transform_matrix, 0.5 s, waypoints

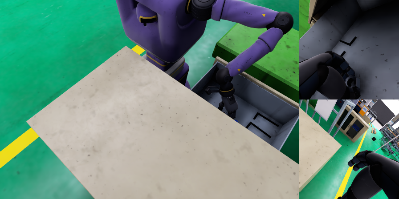R 408 -37 1304, 0 0 -100, 100 0 0, 83, tips 17 -11 104, 26 92 107, 7 92 107. L 264 592 843, -1 0 -100, -32 -95 0, 25, tips 17 -18 106, 26 -59 107, 7 -59 107. Camera 838 630 1742, -38 -34 -86, -67 74 0
right matrix: 0.000 1.000 -0.002 0.408 1.000 0.000 -0.002 -0.037 -0.002 -0.002 -1.000 1.304; gripper: 0.083; thumb: 0.017 -0.011 0.104; index: 0.026 0.092 0.107; middle: 0.007 0.092 0.107
left matrix: 0.948 -0.317 -0.008 0.264 -0.317 -0.948 -0.001 0.592 -0.007 0.004 -1.000 0.843; gripper: 0.025; thumb: 0.017 -0.018 0.106; index: 0.026 -0.059 0.107; middle: 0.007 -0.059 0.107

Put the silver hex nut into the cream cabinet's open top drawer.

right matrix: 0.001 1.000 -0.001 0.408 1.000 -0.001 -0.001 -0.037 -0.001 -0.001 -1.000 1.304
left matrix: 0.949 -0.316 -0.008 0.265 -0.316 -0.949 -0.001 0.591 -0.008 0.004 -1.000 0.837; gripper: 0.011; thumb: 0.018 -0.031 0.104; index: 0.026 -0.051 0.104; middle: 0.007 -0.055 0.105
